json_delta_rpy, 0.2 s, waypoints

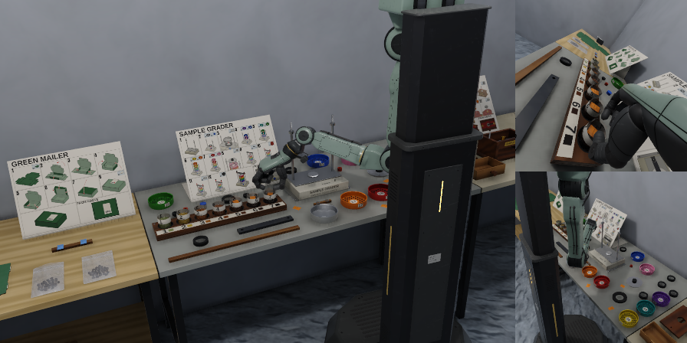R 322 417 71, 3 14 -99, 23 96 15, 15, tips 22 32 129, 23 80 131, 8 52 89, -14 49 79. Base. Camera -1335 847 957, 88 -21 -42, -26 -96 -6

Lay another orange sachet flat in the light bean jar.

{"arm": {"thumb": {"thumb_x": 0.0, "thumb_y": 0.1, "thumb_z": 0.0}, "index": {"index_x": 0.0, "index_y": 0.3, "index_z": 0.0}, "middle": {"middle_x": 0.0, "middle_y": 0.0, "middle_z": 1.0}, "ring": {"ring_x": 0.0, "ring_y": -1.0, "ring_z": 1.0}}, "base": {"forward": 0.1, "left": 0.0, "turn_left": 0.0}}
